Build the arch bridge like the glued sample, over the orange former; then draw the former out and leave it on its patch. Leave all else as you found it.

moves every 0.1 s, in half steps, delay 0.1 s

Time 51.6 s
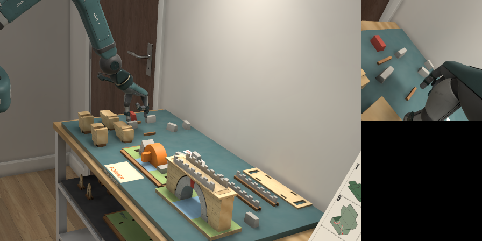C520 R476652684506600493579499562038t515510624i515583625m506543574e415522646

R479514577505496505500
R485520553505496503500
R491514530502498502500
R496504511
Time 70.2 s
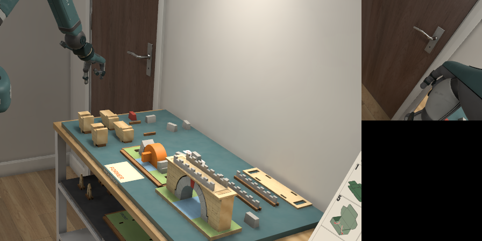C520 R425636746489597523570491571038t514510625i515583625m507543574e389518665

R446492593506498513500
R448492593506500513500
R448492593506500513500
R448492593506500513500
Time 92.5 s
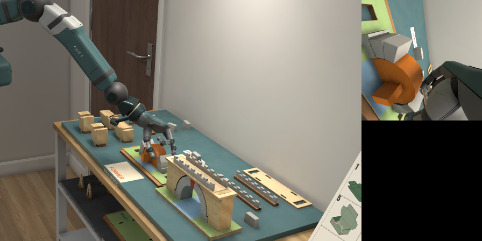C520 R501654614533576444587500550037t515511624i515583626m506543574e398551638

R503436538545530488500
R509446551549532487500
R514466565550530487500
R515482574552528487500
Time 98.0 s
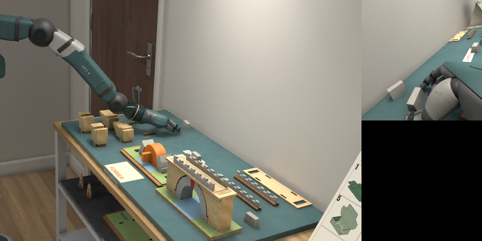C520 R507668704555556562575500434034t515513624i515581626m506543574e392581681

Rt500504500i500495500
Ri500495500
Rt500504500i500494500
Rt500504500i500494500
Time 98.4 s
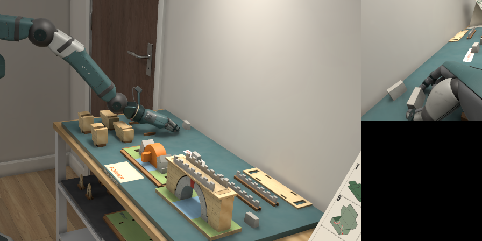C520 R507668704555556562575500434027t515518624i515575626m506543574e392581681

Rt500504500i500494500
Rt500501500i500498500
Rt500503499i500495499m500500499
Rm500500497
Rt500506499i500494499
Rm500500497
R500498500m500500497
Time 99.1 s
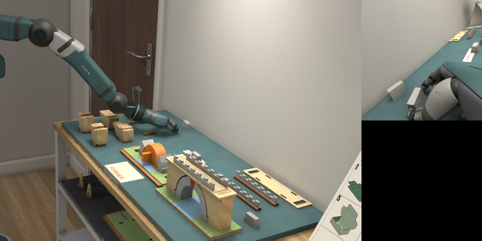C520 R507668704555556562575500434022t515519624i515571626m506543571e392581681

R500486498494496499500t501505500
R502474498484492499500
R501466496467484500500
R499466496453476498500
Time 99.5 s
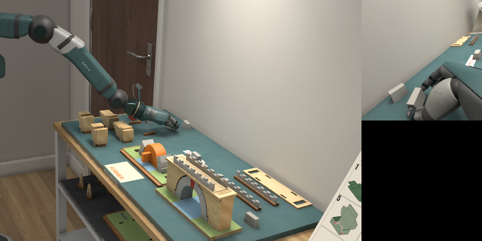C520 R508664703553561559578494437022t515519625i515571626m506543568e392578681

R499466494447472499500
R499468494445472500500
R498472490445470500500
R498476486445470500500
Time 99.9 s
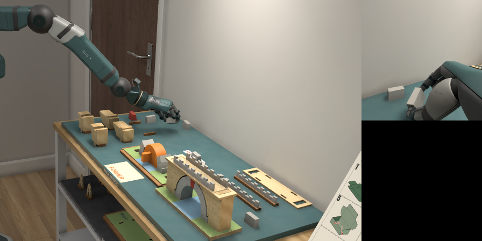C520 R507658701543581540588473462022t515519625i515571626m506543568e391569681

R497482482445470500500
R494490481445470500500
R492496479445468500500
R492500479445468502500
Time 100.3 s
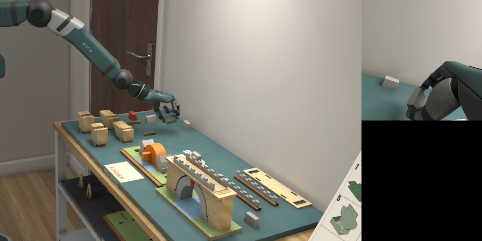C520 R506655696537592513593463496022t515519625i515571626m506543568e391564680

R494506481447468501500
R494512481447468499500t499505499m500501500
R493520485447466499500
R494524489449466501500
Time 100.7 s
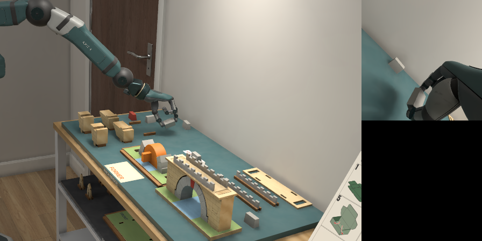C520 R505657690537591484589470533023t515520625i515571626m506544568e391563679

R495528493449464501500
R493530495449464501500
R493530497453466500500
R495528497459468499500
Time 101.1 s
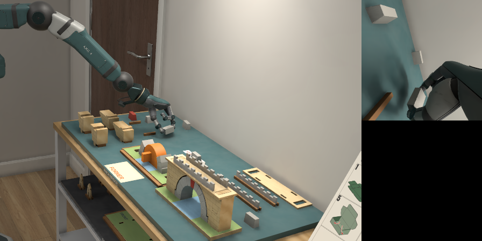C520 R504663688544581462576489564023t514520624i515571626m506544568e391567680

R497524496473480499500
R500518498492494501500
R502510498508508511500
R504500497520520521500
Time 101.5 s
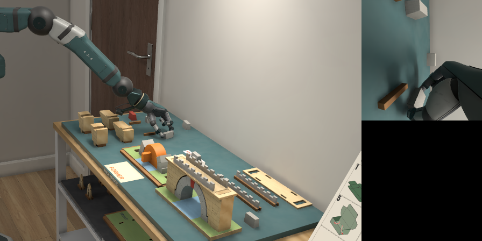C520 R503668687548576455568500573023t514520624i515571626m506544568e392571681

R506496499527526524500
R506496499526528522500
R506496497526530520500
R505498495526530518500
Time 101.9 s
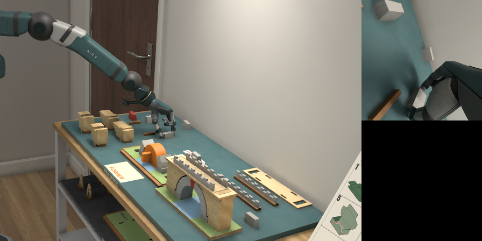C520 R504668687526589464581500558023t514520624i515571626m506544568e392575680

R503498495525530514500
R503500495522528510500t501504499i501496499
R501498496513518506500t500501500i500499500
R500500498t500499500i500501500
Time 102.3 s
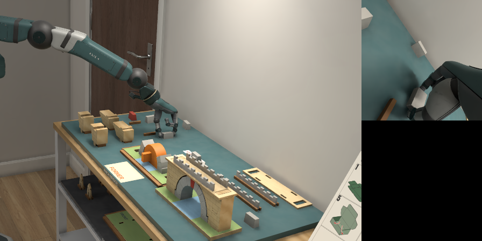C520 R504668687511596475591500541023t514520624i515571626m506544568e392582678

Rt500497500i500503500
Rt500495500i500505500
R500500500500500500500t501489500i500512500m500500503
Rt501494500i500509500m500499504
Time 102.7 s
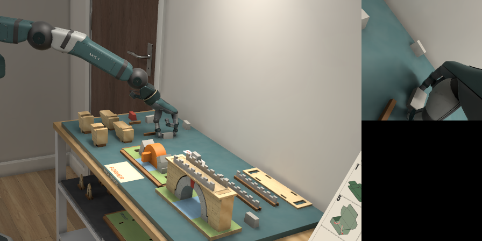C520 R504668687510597477592500539028t514516624i515575626m506544568e392583678

Rm500499504
Rm500500503
hold
hold
Rm500500501
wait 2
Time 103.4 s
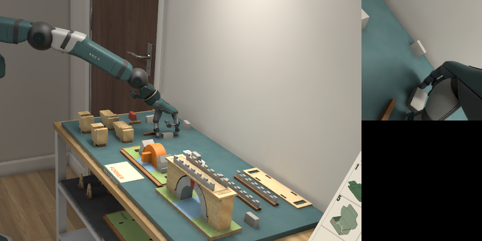C520 R504668687510597477592500539037t515511624i515583626m506544574e392583678

R498498500498496498500
R498498502493492495500t500505500i500496500
hold
R500500500498498498500t500505500i500496500
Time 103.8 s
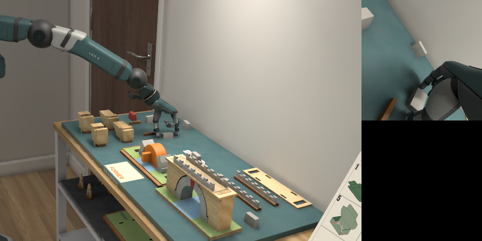C520 R504668687513596474591499542035t515513624i515581626m506544574e392581678

Rt500504500i500495500
Rt500504500i500495500
Ri500494500
Rt500504500i500494499
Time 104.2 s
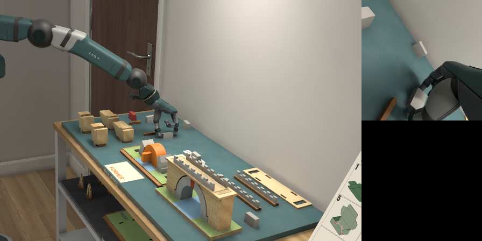C520 R504668687513596474590499543027t515518624i515575626m506544574e392581679

Rt500504500i500493499
Rt500504500i500494500
Rt500502500i500497500
Rt500503499i500497499m500500497
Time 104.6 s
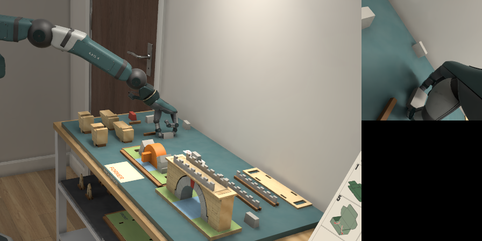C520 R504668687513596474590499543023t515519625i515571626m506544574e392581679

Rt500506499i500494499
R500496500m500500497
R500482498m500500497
R497462496498498498500
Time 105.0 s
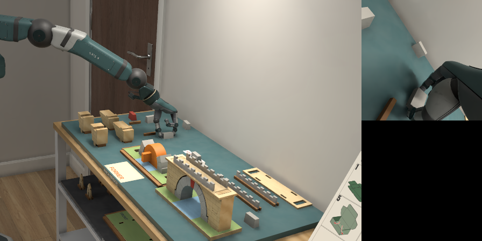C520 R504667687513596474590499543022t515520624i515571626m506544571e392581679

R497436492493492495500
R498418486490490492500
R497410472488490490500
R495414458486490490500
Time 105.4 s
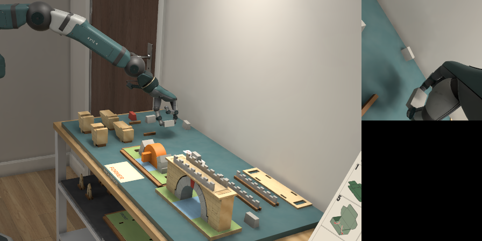C520 R504653684519593470588497548022t515520624i514571626m506544569e391567678

R495434436486494490500
R495458416486498490500
R495480403486500490500
R494492399484500491500
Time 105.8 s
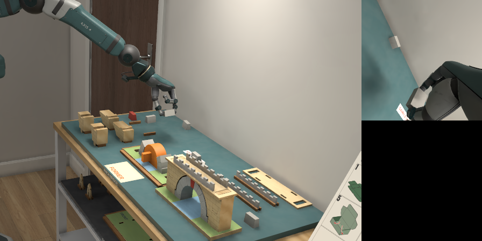C520 R503640669528588461586496551022t515520624i514571626m506544569e388552673

R494500397484500491500
R494502397484502491500
R494502397484502491500
R494502397482502491500
